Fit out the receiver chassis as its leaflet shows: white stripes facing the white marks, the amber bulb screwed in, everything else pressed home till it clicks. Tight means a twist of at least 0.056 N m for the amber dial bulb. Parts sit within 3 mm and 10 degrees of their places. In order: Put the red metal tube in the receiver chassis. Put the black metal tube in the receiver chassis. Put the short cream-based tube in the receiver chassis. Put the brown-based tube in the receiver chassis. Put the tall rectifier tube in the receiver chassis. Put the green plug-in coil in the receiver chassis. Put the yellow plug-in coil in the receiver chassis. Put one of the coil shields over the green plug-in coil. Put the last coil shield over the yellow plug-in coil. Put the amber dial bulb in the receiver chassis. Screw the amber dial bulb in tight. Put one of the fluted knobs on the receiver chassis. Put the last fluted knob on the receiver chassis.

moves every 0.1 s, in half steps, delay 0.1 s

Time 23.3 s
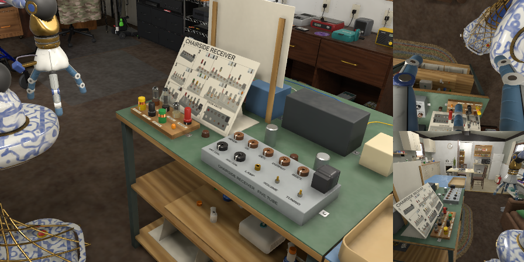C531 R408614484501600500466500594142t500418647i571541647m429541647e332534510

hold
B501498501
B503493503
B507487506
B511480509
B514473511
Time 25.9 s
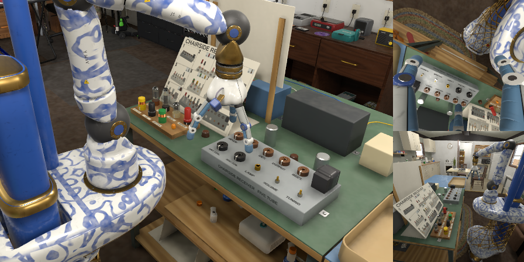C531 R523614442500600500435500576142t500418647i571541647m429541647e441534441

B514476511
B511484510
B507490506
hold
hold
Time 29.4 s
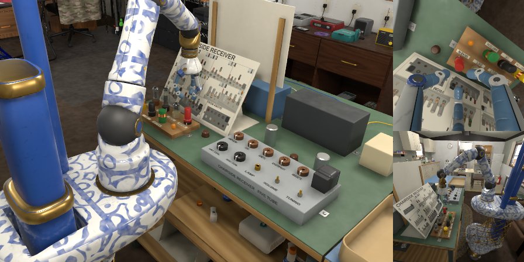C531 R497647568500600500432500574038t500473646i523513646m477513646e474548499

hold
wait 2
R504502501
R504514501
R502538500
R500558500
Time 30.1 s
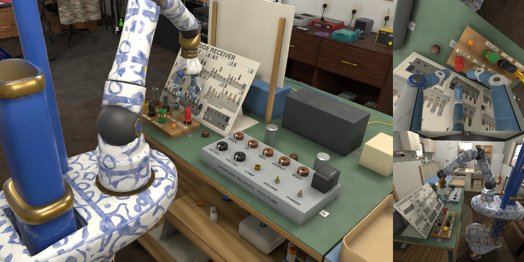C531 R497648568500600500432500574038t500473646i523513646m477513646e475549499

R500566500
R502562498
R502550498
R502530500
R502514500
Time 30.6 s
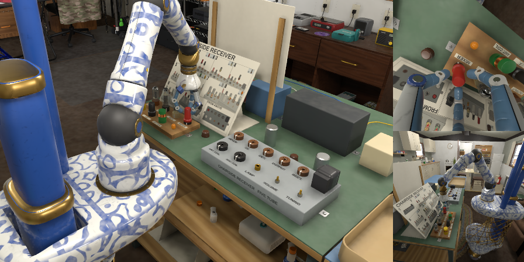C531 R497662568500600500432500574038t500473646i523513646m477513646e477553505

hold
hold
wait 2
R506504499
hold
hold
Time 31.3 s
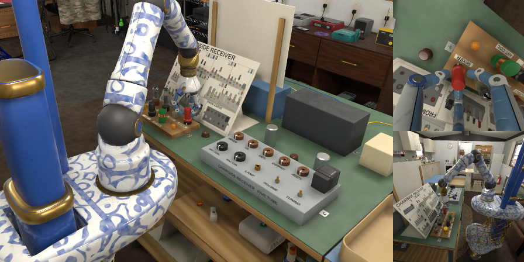C531 R497665568500600500432500574038t500473646i523513646m477513646e477554505

hold
R504500501t500504500i496498500m504498500
hold
Rt500504500i496498500m504498500
R502506500t500504500i496498500m504498500
Rt500504500i496498500m504498500
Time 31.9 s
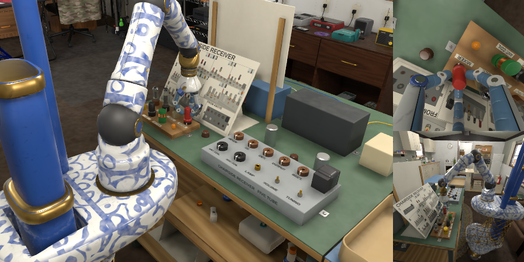C531 R497665568500600500432500574031t500476646i520512646m480512646e477554505

Rt500504500i496497500m504498500
Rt500504500i496497500m504497500
Rt500499500i499499500m500499500
Rt500506497i492495495m508495496
R504500499t500512494i484491491m515491491
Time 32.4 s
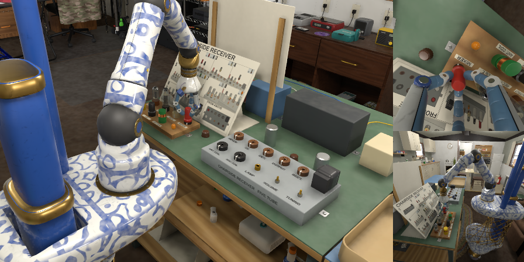C531 R497665568500600500432500574023t500480647i517510647m483510647e477554505

R504490499t500517492i480488488m520489488
R504476499t500511495i487492493m513493493
R509460494498502500500
R522448485498506500500
R547452468500516500500t500511495i486492492m514493492
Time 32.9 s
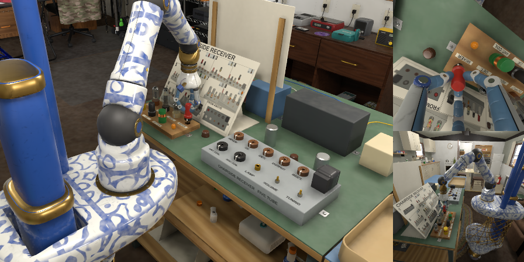C531 R497659567500600500433500574020t500481646i516509646m485509646e476552503

R567466448500526500500
R579476437498530500500t500510496i487492493m513493493
R581482439498530500500
R581484439500530500500
R581484437500530500500
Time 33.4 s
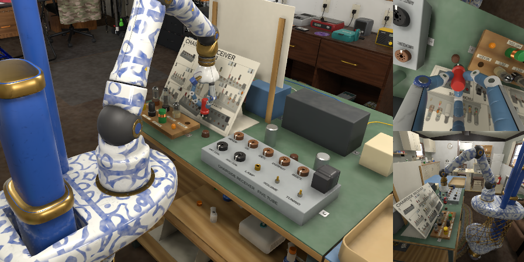C531 R515649554500600500451500587020t500481646i516509646m485509646e480546493

R581482437498530500500
R581484437498530500500e501494485
R577484439498528500500
R572488444500526500500
R553504461500518500500
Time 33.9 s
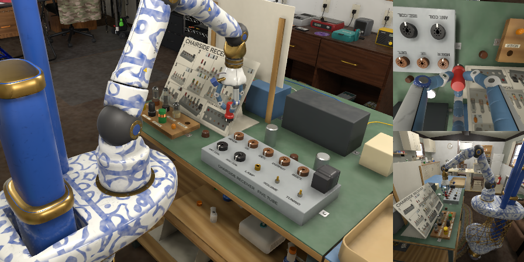C531 R536644537500600500478500597021t500481646i516509646m485509646e485545488

R529520482498510498500
R513520493t500511495
Rm512493494
hold
hold
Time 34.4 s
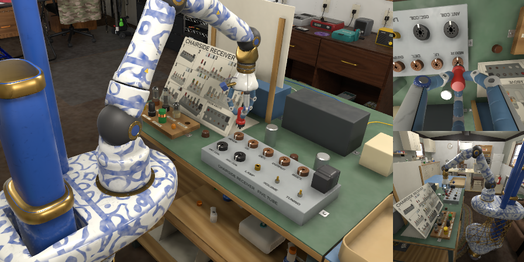C531 R543646531500600499487501599020t500481646i516509646m485509646e489546488

hold
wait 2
R503516495500502500500
R503528493
R501526496500502500500
R502520498
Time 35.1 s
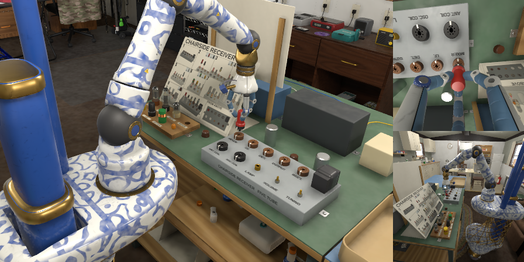C531 R543647530501600499488501599021t500481646i516509646m485509646e489547488

R502516500
R504516501
R504514501
R504514499
hold
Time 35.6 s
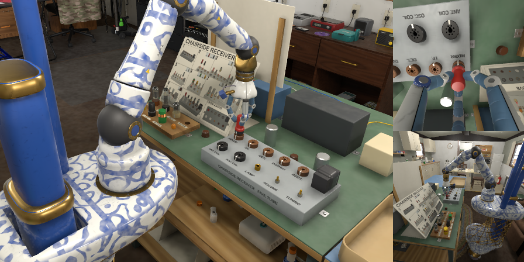C531 R543652530501600499488501599021t500481646i516509646m485509646e490548489

hold
hold
R504510501
R504516501
R502520502
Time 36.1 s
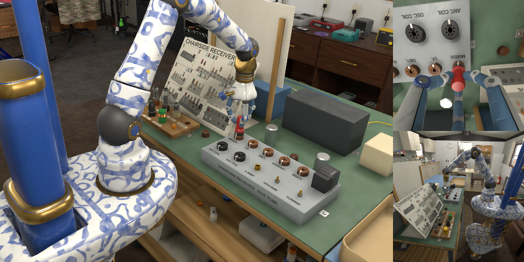C531 R543654530501600499488501599020t500481646i516509646m485509646e491548490

R502524502t500512494i485491492m514492492
R504526501t500513494i483490490m517490490
R504524501t500515493i481489489m518490489
R504516501m518490490
R504508501
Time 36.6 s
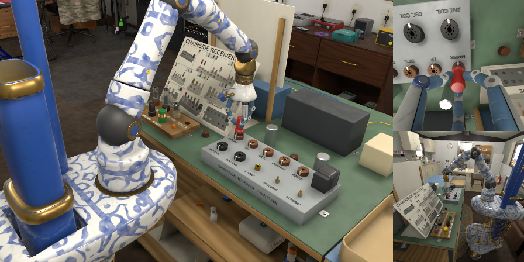C531 R543655530501600499488501599020t500481645i516509645m485508645e491549490

R504500501
R504494501
R504494501t500513495i483491492m516492492
Rt500515494i481490490m517490490
Rt500516493i480489489m518490489
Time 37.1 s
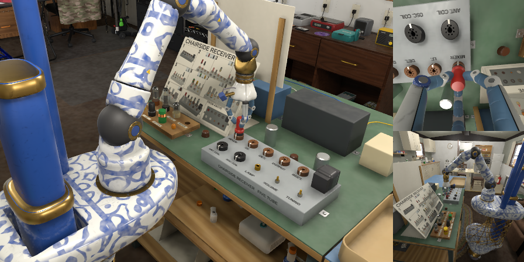C531 R543654530501600499488501599020t500481646i516509646m485508646e491548490

Ri480489488
Rt500512494i485491491m514492492
R504500501t500504499i495497498m505497498
Rt500499500i501500500m499500500
Rt500499500i501501500m499501500
R504496499t500499499i501501499m498501499
R502478500t500498499i501501499
R495462505498502500500t500495500i505503500m495503500
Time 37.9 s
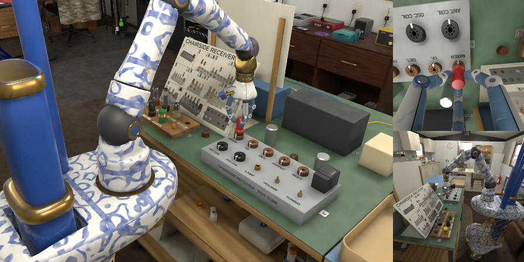C531 R543653530501600499488501599025t500478647i518510647m483509646e490548489

R468470523500510500500t500494500i506504500m494504501
R439488543500518502500t500496500
R423504552500524502500
R417514556500524500500
R417516556500524500500m499501500
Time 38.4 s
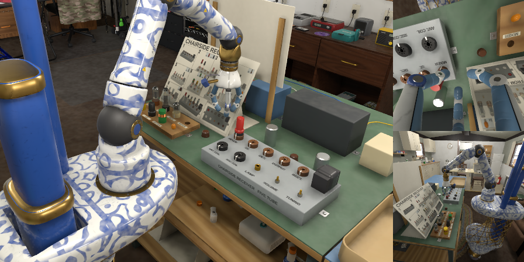C531 R531647538501600499501501600038t500473646i524514646m477513646e483545489

R415518556500526502500
R418518558500524502500
R417516556500524500500e449506529
R415516556500524500500e445508530
R415518556502524502500
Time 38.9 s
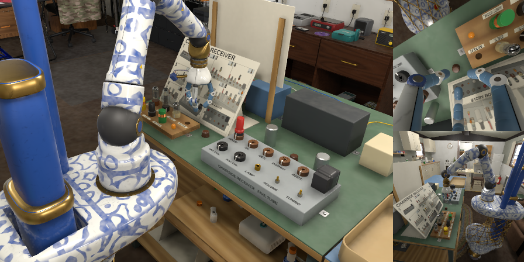C531 R503651555501600499527501596039t500473646i524514646m477513646e472545495

R417518556502524502500
R415518556500526500500
R414518558502526500500
R416518558502524502500
R417516556502524502500
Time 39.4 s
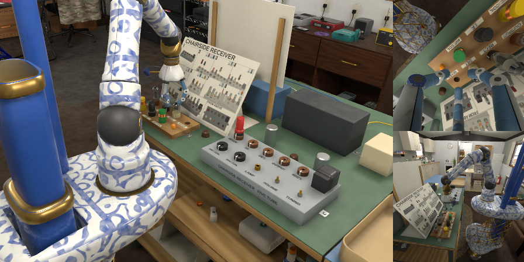C531 R479655570501600499549500587039t500473646i524514646m477513646e462550503

R419520553502524500500
R433530544502520500500
R457540529502512502500
R481542516500506502500
R497534505
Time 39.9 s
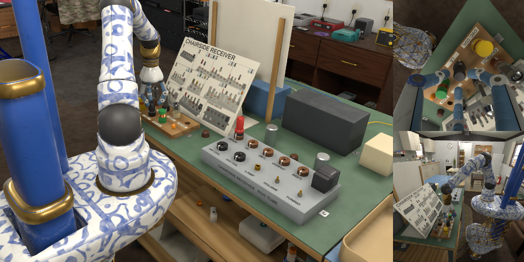C531 R460663582500600499563500577039t500473646i524514646m477513646e452558511

R504520499
R505508497
R504504499
hold
hold
hold
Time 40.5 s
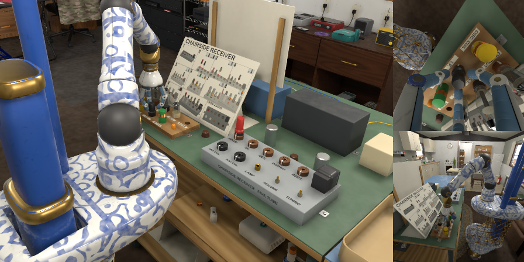C531 R460666582500600500564500577039t500473646i524514646m477513646e452560513

R504500499t500505500i496498500m504498500
R502498502
R502502502t500505500m504498500
R502506500t500505500i496498500m504498500
R504506499t500504500i497498500m504498500
Rt500505500i496498500m504498500
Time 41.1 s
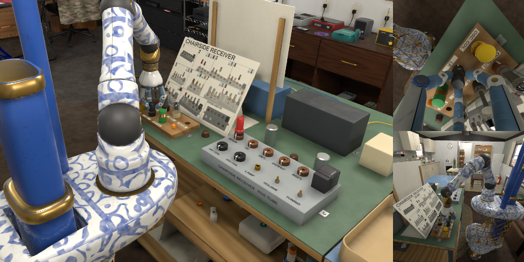C531 R460666582500600500564500577029t500479646i520512646m481511646e452560513

Rt500502500i496498500m504497500
Rt500499500i496498500m499500500
Rt500504498i497498498m504497498
Rt500511495i490494494m512493493
Rt500513495i487492493m516491492
R502500500
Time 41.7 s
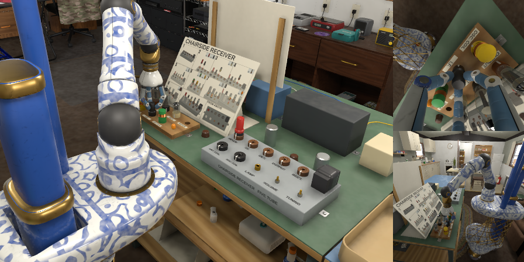C531 R460666582500600500564500577022t500482646i516510646m483510646e452560513

R502488500m514491493
R504474499
R507452496t500511495e481488486
R513434493500498500500
R532430479500492500500i486492493m514491492
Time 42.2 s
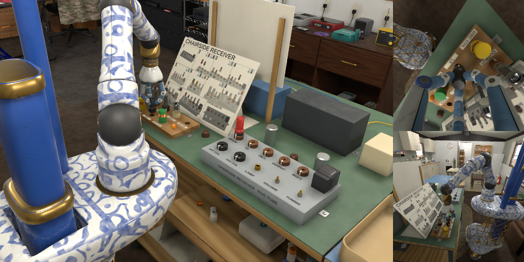C531 R460660582500600500564500577020t500483646i516509646m484510646e452557511

R558440462500486500500t500513493i484491491m516490490
R577458448498480500500t500515493i482490490m518488489
R584474442498478500500t500515492i481490489m519488488
R588482441498478500500
R590482439498478500500
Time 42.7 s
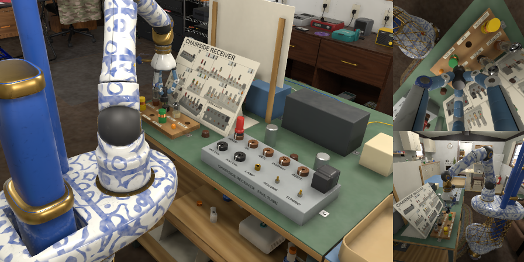C531 R476645571500600500552500586020t500483646i516509646m484510646e459547499

R588482439498478500500
R588484439498476500500
R586484442498476500500
R586482442498478500500
R588482441500478500500
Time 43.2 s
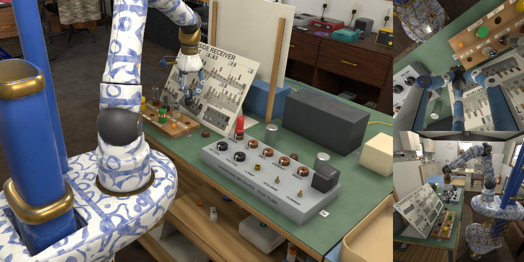C531 R500640555500600500531500595020t500483646i516510646m484510646e468542489

R588484441500478500500
R588484439498478498500
R586482442498478498500
R588482441500476500500e509496486
R588484441500478500500
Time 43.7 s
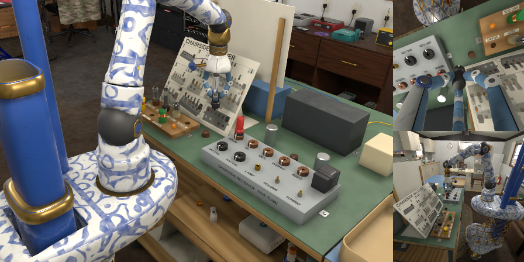C531 R521635540501600500513500599020t500483646i516510646m484510646e476540483

R588484441498478500500
R590486439498478500500
R586504442500478498500
R576528450500480498500
R552560467500486498500
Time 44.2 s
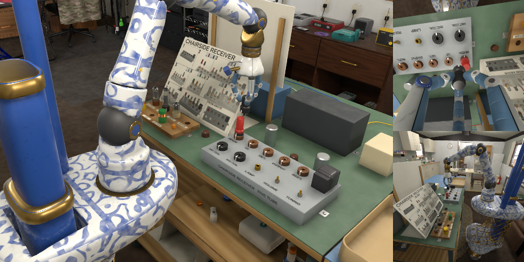C531 R547630522501600500489500599020t500483646i516510646m484510646e485542481

R525584485
R509576496
R502554500500500500500
R502530500
R502514502
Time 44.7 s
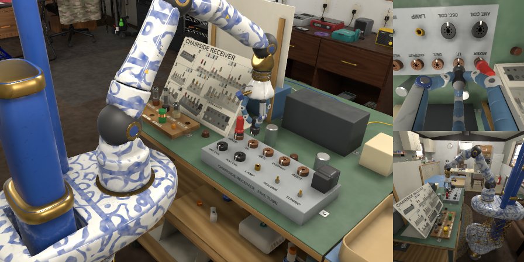C531 R554647517501600500482500598020t500483646i516510646m484510646e493547485

Rt500510496i487493493m513491493
hold
hold
Rm514492493
hold
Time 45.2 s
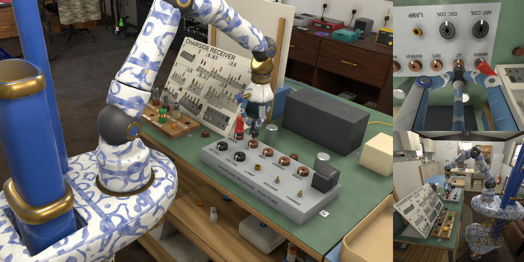C531 R554649518501600500482500598020t500483646i516509646m484509646e493547486

hold
R504508499498500498500
R504514497498502498500
R504516497
R506516499
R504516499
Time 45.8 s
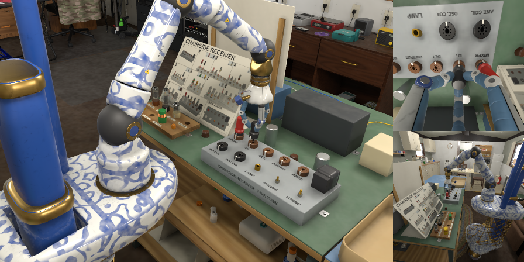C531 R554650517502600499483501599020t500483646i516509646m484509646e493548486

R504516499498500500500
R504516499
R504514501
hold
hold
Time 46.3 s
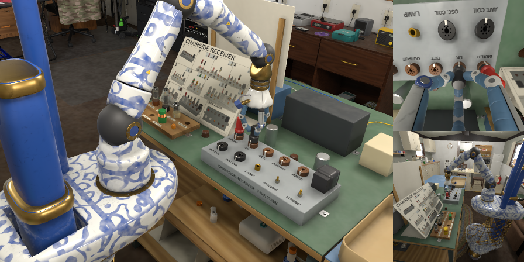C531 R554654517502600498483502599020t500483646i516509646m484509646e495549488

hold
R504510501
R504518499
R504520499
R502522500t500512494i486492493m516491492
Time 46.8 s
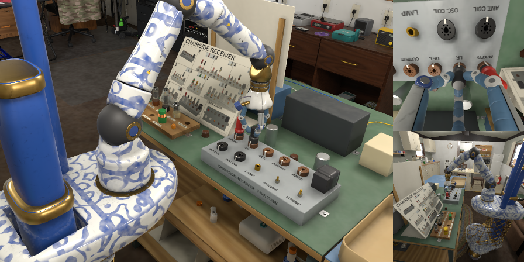C531 R554655517502600498483502599020t500483646i516509645m484509646e495549488

R502524502t500514493i484491491m517490490
Rt500515493i482489490m519488489
R504516499t500515493
R504508499
R504500499m519489489
R504492499
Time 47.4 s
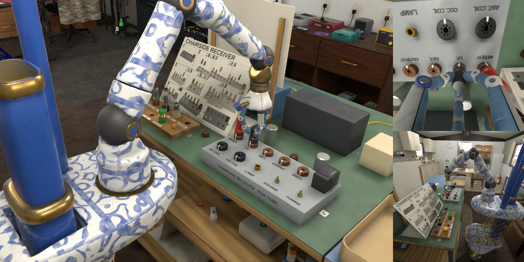C531 R554656517502600499483502599020t500483646i516509645m485509645e495549488

Rt500513494i484491492m516490491
R504494499t500515493i482490490m518489489
Rt500515492i481489489m519488488
Rm520488488
Rt500512494i486491492m515491492
R504498501t500504499i495497498m505497498
R504500501t500499500i501500500m499500500
Rt500499500i501501500m499501500
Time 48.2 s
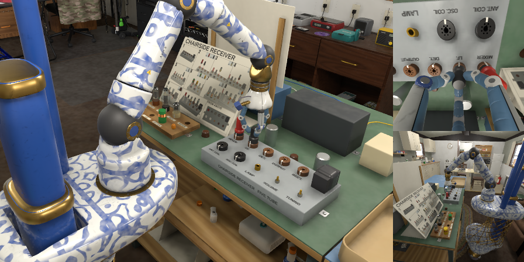C531 R554655517502600498483502599020t500483646i516510646m484510646e495549488

R504494499t500499499i501501499m498501499
R502476500t500498499i501501499
R499458504t500493500i504503500m495503500
R480454522500498500500t500491500i507504500m494503500
R460460543500494502500i505503501m494503501e444474497
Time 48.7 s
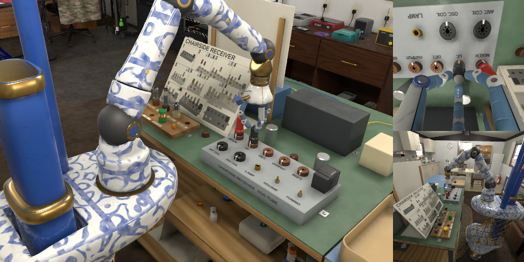C531 R554649517502600498483502599028t500478646i520511646m481511646e493547486

R441484561500492502500
R431506571500490502500
R429516572500490502500
R425518574500490502500
R427518572500490502500
